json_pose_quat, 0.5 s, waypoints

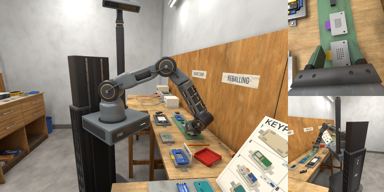R 374 372 36, -53 53 -66, 70 72 1, 62. Base. Camera 678 -438 434, -64 73 -22, 75 66 1
{"arm": {"position": [0.374, 0.372, 0.036], "rotation": [0.380, -0.340, -0.845, -0.160], "gripper": 0.062}, "base": [0.000, 0.000, 0.000]}

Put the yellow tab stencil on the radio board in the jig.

{"arm": {"position": [0.332, 0.300, 0.077], "rotation": [0.381, -0.343, -0.843, -0.161], "gripper": 0.060}, "base": [0.001, 0.000, 0.001]}
